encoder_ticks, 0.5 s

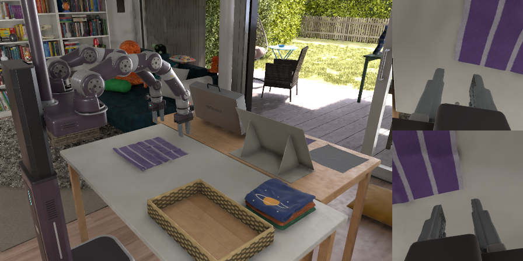R joints -6 68 12 62 0 34 -85, 577 -137 926, 6 1 -100, 100 0 6, 37. L joints -5 69 19 50 0 39 -85, 590 139 921, 6 -1 -100, -100 1 -6, 36. Torso joints 870. Base. Camera -389 -1432 1602, 58 72 -38, 78 -63 0
1983,2827,2186,2748,2051,2436,1086,37,1987,2831,2261,2619,2049,2487,1081,36,870,0,0,2048

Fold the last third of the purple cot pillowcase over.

1983,2810,2228,2720,2051,2441,1086,37,1986,2829,2264,2621,2049,2484,1082,36,819,0,0,2048
